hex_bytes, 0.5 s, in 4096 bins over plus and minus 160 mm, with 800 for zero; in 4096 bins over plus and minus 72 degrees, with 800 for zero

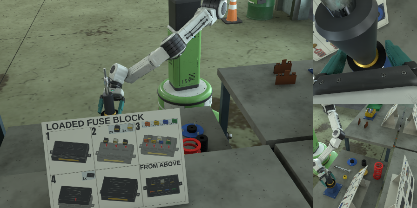R -266 922 1431, -18 60 -78, -97 0 22, 94. Base. Camera 1079, -2 53 85, 100 4 0

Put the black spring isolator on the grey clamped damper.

80F8088038047F5804000800800800
